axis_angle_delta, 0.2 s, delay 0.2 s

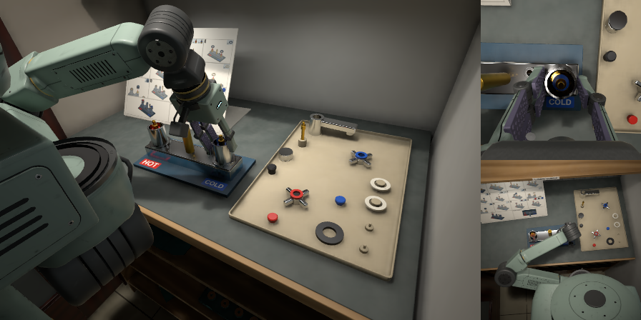R 533 67 97, 35 6 -93, 17 -99 0, 44. Base. Camera 190 -288 403, 61 53 -59, 61 -79 -9

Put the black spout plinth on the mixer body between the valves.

position: 0.0 0.0 0.8; rotation: 0.99 0.12 -0.04 0.2; gripper: 5.6
